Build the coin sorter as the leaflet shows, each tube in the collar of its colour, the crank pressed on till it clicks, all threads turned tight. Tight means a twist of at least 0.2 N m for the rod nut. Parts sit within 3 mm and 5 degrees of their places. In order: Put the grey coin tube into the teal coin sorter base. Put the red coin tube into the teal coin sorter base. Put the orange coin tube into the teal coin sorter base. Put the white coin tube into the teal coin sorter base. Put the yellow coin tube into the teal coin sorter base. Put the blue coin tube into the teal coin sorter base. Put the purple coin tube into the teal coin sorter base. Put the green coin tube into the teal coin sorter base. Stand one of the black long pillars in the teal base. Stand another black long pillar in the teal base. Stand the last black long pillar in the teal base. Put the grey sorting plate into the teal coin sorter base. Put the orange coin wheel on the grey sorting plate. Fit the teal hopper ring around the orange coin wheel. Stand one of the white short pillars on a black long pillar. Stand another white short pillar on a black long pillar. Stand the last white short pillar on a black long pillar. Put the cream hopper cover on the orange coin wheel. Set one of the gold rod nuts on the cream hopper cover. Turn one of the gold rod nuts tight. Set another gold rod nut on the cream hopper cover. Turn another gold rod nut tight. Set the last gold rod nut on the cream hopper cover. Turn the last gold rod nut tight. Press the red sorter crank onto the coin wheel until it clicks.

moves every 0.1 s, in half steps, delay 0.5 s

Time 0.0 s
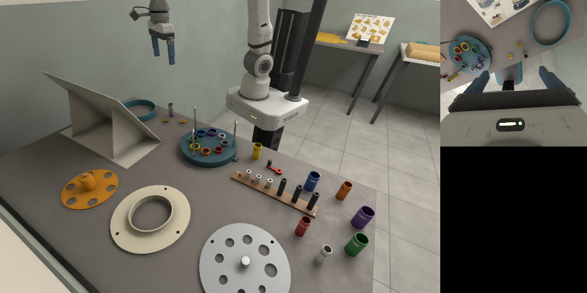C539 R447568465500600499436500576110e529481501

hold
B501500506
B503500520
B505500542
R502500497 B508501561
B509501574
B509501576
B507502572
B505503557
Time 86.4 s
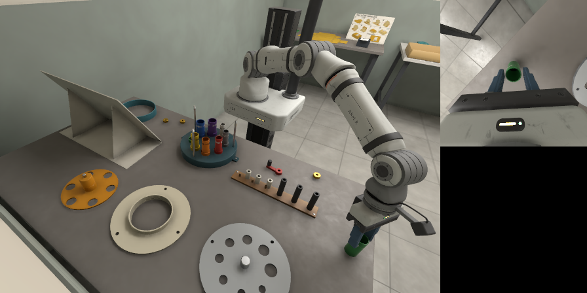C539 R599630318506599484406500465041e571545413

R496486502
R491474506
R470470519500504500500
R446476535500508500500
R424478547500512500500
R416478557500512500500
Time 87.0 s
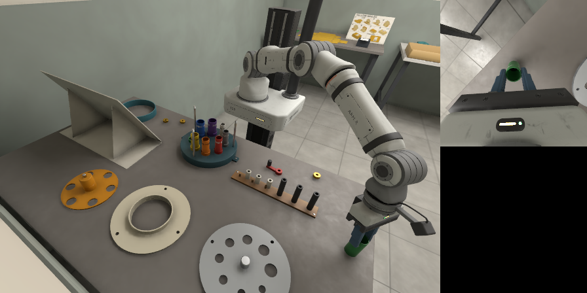C539 R599630318506599484406500465032e571545413

R411478561500514500500
R411478561500514500500
R412480563502514501500
R414480565502512501500
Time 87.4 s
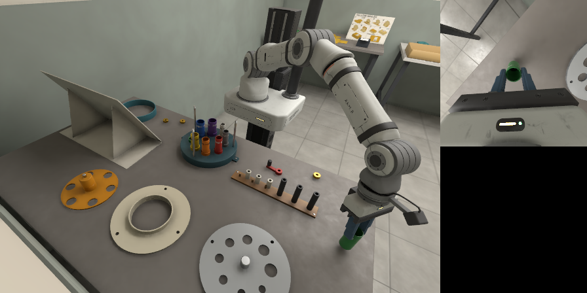C539 R592625321505599484405500468032e568536416

R414478565502514501500
R415476566500514500500
R417476567500514500500
R417474567502514501500
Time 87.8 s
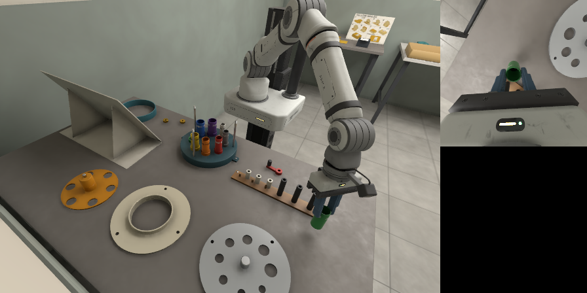C539 R574621333504598483403500477032e559519425

R419474568502514501500
R421476569502512501500
R420476570500512500500
R420474570500514500500
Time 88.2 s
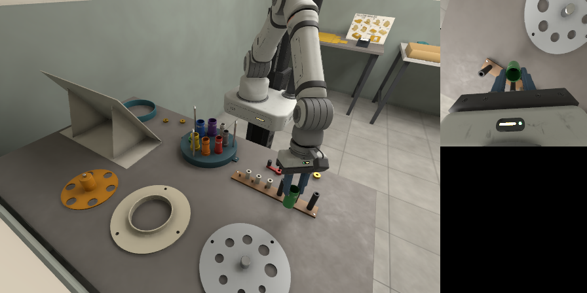C539 R556616346502598482401500487032e550507435

R423474572500514500500
R425474574502514501500
R425474574502514501500
R425476574502514501500
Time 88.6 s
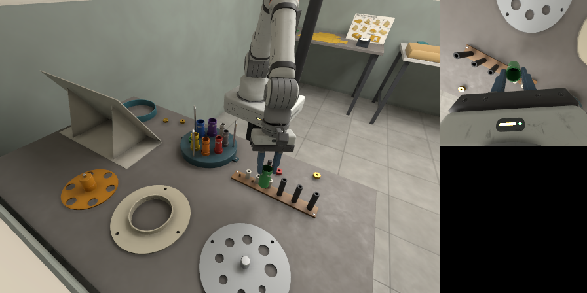C539 R539611361501598483400500497032e543498446

R425476576500514500500
R427476577500514500500
R427478577502514501500
R429480578502514501500
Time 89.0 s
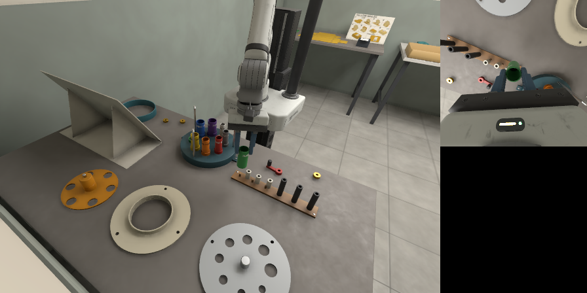C539 R522606376499598482400500507032e537491459

R429486581502514501500
R431494582502514501500
R432510580502514501500
R435526575500512500500
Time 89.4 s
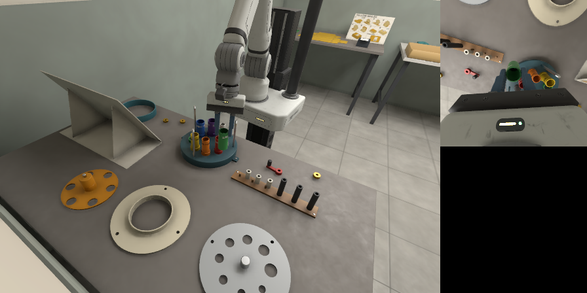C539 R506601392498598482401501517032e534486471

R446548565500510500500
R460562550502508501500
R478566529
R491558511
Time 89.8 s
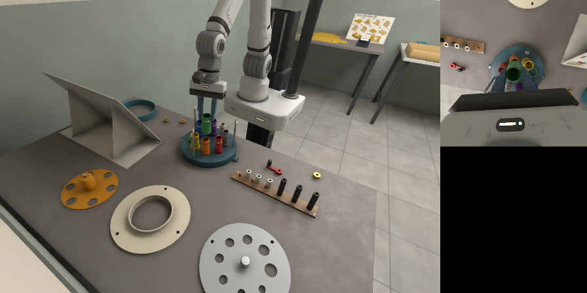C539 R491598408496598483404500527032e533483481

R498544503
R500530500
R500514500
hold
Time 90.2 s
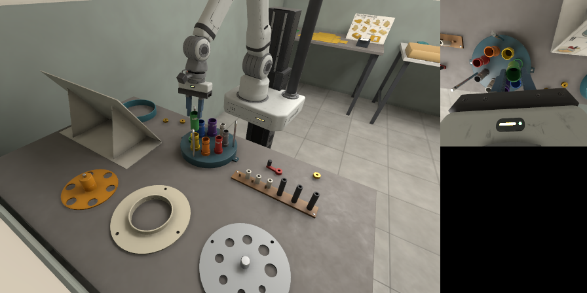C539 R480607422495598483406501534032e527484482

hold
R500500500500502500500
R500504500
R500508500
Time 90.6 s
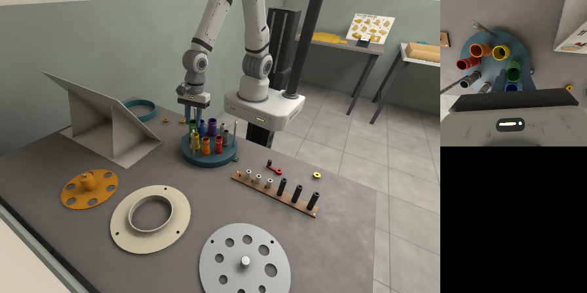C539 R478617424494599484406500534032e522486477

R500510500
R500510500
R502510501
R502510501
